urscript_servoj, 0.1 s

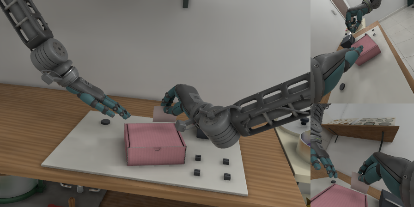R joints -22 27 -75 86 -133 -54 147, 97 62 160, 50 61 -61, 62 23 75, 0, tips 15 40 124, 24 52 125, 6 51 125, -10 43 56. L joints -1 75 -92 111 93 18 -74, 50 270 92, 1 -1 -100, -43 90 -1, 30, tips 56 -104 74, 27 -143 97, 5 -153 102, -17 -142 101. Torso joints 678. Base. Camera -695 -104 497, 90 23 -38, 27 -96 5
servoj([-0.3885, 0.4694, -1.3019, 1.5049, -2.3259, -0.9422, 2.5602]) # right
rq_move(255) # right
set_thumb([0.015, 0.040, 0.124]) # right
set_index([0.024, 0.052, 0.125]) # right
set_middle([0.006, 0.051, 0.125]) # right
set_ring([-0.010, 0.043, 0.056]) # right
servoj([-0.0196, 1.3107, -1.6089, 1.9401, 1.6209, 0.3181, -1.2902]) # left
rq_move(177) # left
set_thumb([0.056, -0.104, 0.074]) # left
set_index([0.027, -0.143, 0.097]) # left
set_middle([0.005, -0.153, 0.102]) # left
set_ring([-0.017, -0.142, 0.101]) # left
set_torso([0.678])
set_base([0.000, 0.000, 0.0000])

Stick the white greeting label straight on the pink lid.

servoj([-0.3915, 0.4155, -1.3185, 1.4540, -2.3638, -0.9167, 2.5593]) # right
rq_move(254) # right
set_thumb([0.015, 0.049, 0.121]) # right
set_index([0.022, 0.048, 0.123]) # right
set_middle([0.006, 0.045, 0.122]) # right
set_ring([-0.010, 0.042, 0.056]) # right
servoj([-0.0190, 1.3084, -1.6085, 1.9391, 1.6205, 0.3176, -1.2894]) # left
rq_move(176) # left
set_index([0.026, -0.143, 0.097]) # left
set_ring([-0.018, -0.145, 0.097]) # left
set_base([0.000, 0.000, 0.0001])
